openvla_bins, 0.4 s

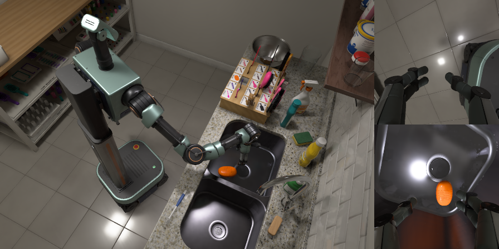R 295 177 1491, -10 60 79, 4 80 -60, 77, tips 0 -48 146, 12 46 147, -12 46 147. L -585 -26 2154, -7 42 91, 64 71 -28, 32, tips 0 25 145, 12 -24 147, -12 -23 146. Base. Camera 2193, 4 -55 -84

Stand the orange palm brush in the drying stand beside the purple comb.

106 181 163 120 111 145 155 128 128 128 128 128 128 128 128 128 128 128 128 128 128 128 65 128 128 128 128 128 128 128 128 128 128 128 128
